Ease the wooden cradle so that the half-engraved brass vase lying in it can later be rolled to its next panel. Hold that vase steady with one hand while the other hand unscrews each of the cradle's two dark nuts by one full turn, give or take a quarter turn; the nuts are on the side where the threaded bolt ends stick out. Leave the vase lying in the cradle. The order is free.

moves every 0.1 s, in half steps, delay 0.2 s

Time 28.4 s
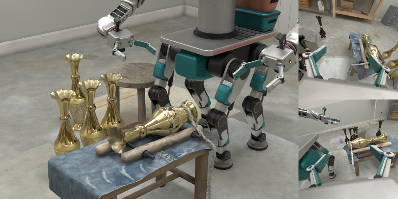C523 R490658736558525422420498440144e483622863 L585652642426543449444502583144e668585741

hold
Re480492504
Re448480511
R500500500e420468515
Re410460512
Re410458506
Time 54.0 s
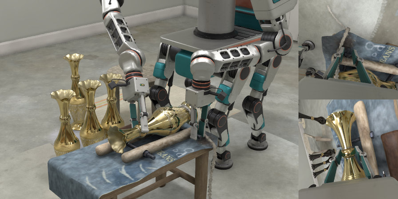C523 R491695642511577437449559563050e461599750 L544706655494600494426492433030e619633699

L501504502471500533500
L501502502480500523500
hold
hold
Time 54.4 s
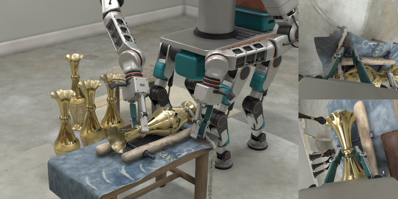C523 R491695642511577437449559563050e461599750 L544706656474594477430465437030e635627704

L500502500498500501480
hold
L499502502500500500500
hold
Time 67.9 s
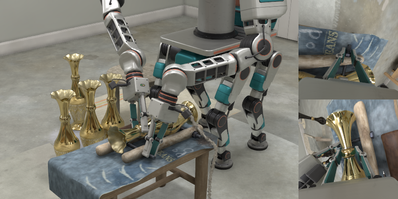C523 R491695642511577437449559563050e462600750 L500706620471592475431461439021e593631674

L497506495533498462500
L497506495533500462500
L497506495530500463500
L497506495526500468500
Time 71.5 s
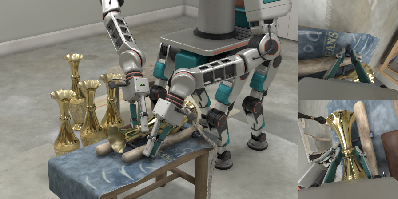C523 R491695642511577437449559563050e461599750 L500706621458582462439443445021e603633680

L497504495533498460500
L497506495533498460500
L497506495533498460500
L497506495533500462500
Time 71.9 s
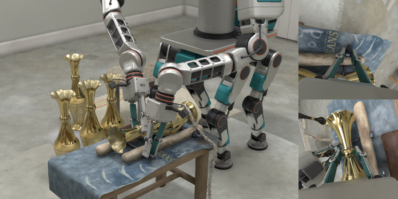C523 R491695642511577436449559563050e462600750 L500706620476595480429469437021e589630673

L497506495533500462500
L497508495530500463500
L497508495526500468500
L499508496520500475500
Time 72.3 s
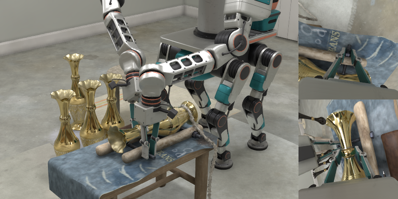C523 R491695642511577436449559563050e462599750 L499705619499600500425499433021e569623665

L501506496515500479510
L502506499508500488509
L502506499
hold
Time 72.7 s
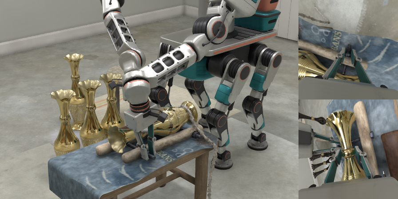C523 R491695642511576437449559563050e462599750 L498705619515598515427521435021e549609658

hold
hold
hold
hold
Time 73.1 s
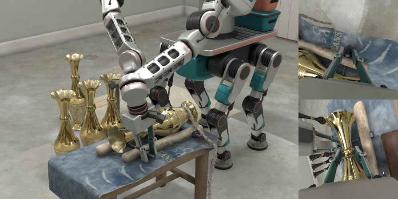C523 R491695642511577437449559562050e461599750 L498706619518597516428524435030e546606657

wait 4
L501502502
hold
hold
hold
L500502500494500506500
L500500500488500513500
L504500501484500518500
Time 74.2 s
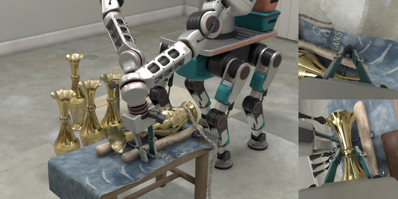C523 R491695642511577437449559562050e461599750 L499706619518597516428523435030e546606657

L503498503481500521500
L503498503477500527500
L505500506472500531500
L505502504469500534500
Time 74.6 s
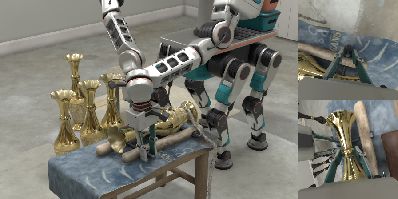C523 R491695642511577437449559562050e461599750 L499706619509599507426511434030e559617661

L505502506467500538500
L505502506467500538500
L505502506467500538500
L503502503467500538500
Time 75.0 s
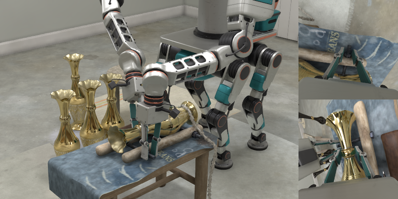C523 R491695642511577437449559563050e461599750 L499706619490599490426485434030e578628669

L503502503467500538500
L503504503468500536500
L503502503472500531500
L501504502
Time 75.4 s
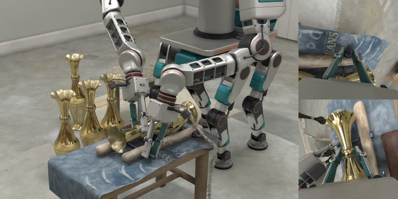C523 R491695642511577437449559563050e461599750 L500706620468590471433457440030e596632675

L500506500491500510480
hold
hold
hold
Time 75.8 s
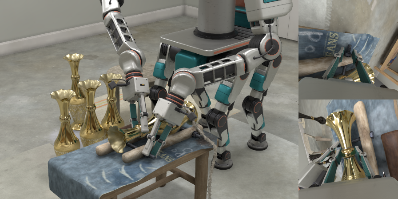C523 R491695642511577437449559563050e461599750 L501706621456581461440441446030e604633680

L500504500504500495500
L499504498515500484500
L497504497525500472500
L497504495532500464500
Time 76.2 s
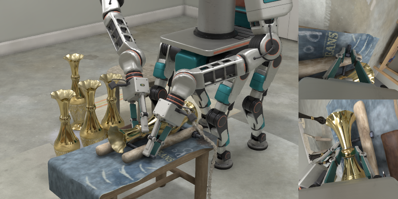C523 R491695642511577437449559563050e461599750 L500706621456580460440441446021e604633680

L497504495533500462500
L497504495533500462500
L497506495533500462500
L497506495533498462500
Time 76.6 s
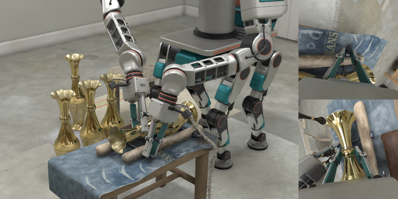C523 R491695642511577437449559563050e462600750 L500706620471592475431461439021e594631673

L497506495533498460500
L497508495533498460500
L497508495531500461500
L497508495526500468500
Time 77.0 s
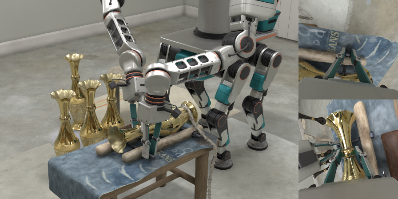C523 R491695642511577436449559563050e462600750 L499706620492600494426490434021e575626667

L497508495521500473500
L501508498515500479510
L502506499508500488509
L502506499
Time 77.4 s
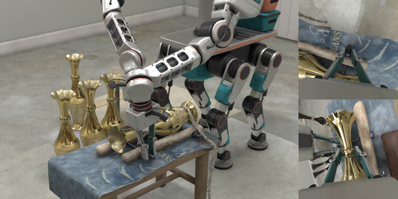C523 R491695642511577437449559563050e462599750 L499706619512599512426517434021e554613659

L502506499501500498500
hold
hold
hold
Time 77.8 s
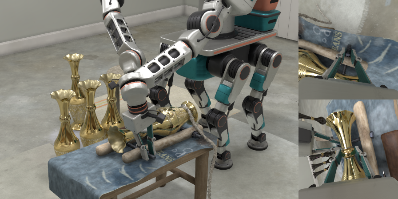C523 R491695642511577437449559563050e462599750 L498706619517597516428524435021e546606656

hold
L499500502498500501500
L501502502494500506500
L503500503488500513500
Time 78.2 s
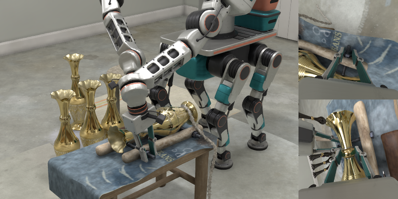C523 R491695642511577437449559562050e461599750 L498706619518597516428524435030e545605656

L504498501484500518500
L505498504480500523500
L503500503475500528500
L507502504471500533500
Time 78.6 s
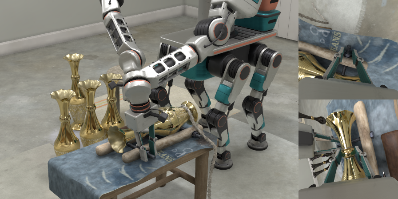C523 R491695642511577437449559562050e461599750 L499706619512599510426515434030e555614660

L505502506468500536500
L506502506468500536500
L505504506467500538500e609536546
L505504506467500538500
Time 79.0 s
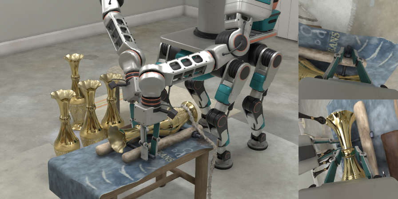C523 R491695642511577437449559562050e461599750 L499706619494600494426491433030e575626666

L505504506467500538500
L505504504466500536500
L503504505469500534500
L503504503475502528500
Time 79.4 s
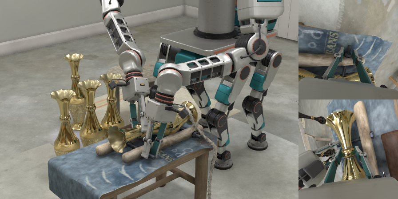C523 R491695642511577437449559562050e461599750 L500706620472593475431462438030e593631674

L501506502484502518500
hold
L498508499497500503480
hold
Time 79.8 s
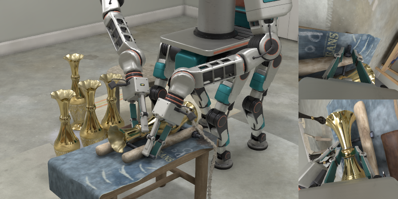C523 R491695642511577437449559562050e461599750 L501706621457582462439442446030e604632679

hold
L501506498
L502504499503498497500
L501504498512498487500
